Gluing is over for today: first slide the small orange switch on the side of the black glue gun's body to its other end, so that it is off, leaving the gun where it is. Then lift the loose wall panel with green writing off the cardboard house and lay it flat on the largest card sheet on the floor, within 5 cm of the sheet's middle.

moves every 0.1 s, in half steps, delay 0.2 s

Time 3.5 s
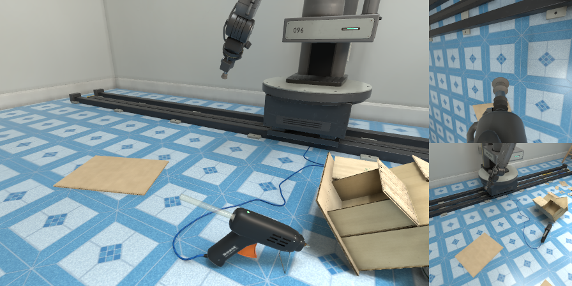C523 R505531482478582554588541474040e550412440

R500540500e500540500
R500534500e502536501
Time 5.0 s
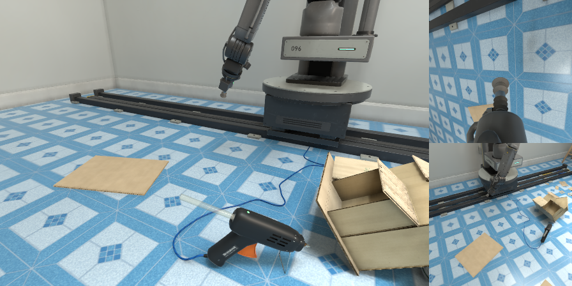C523 R504549475476584548583543465040e550428439

R491558384452536521500e497536491
R495560370445542519500e497540491
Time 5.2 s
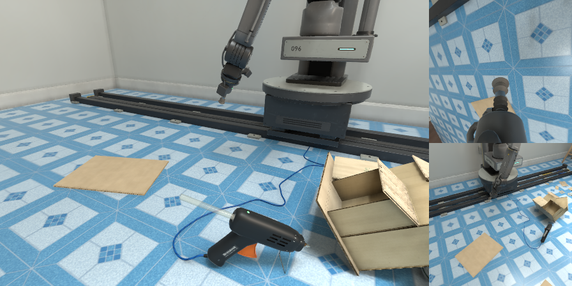C523 R502554466473588539576544452040e550431438

R499558356438548514500e499540490
R507556344433554511500e499546490
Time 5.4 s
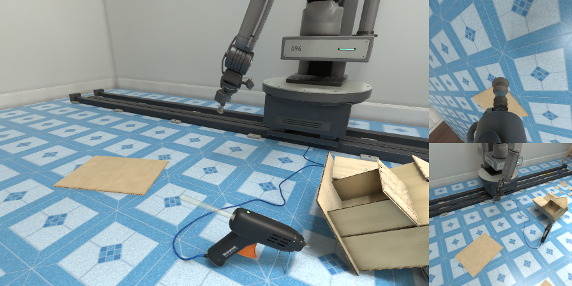C523 R501558456471591529567541438040e550433438

R513550339428558503500e501548491
R521540334424560495500e499546494
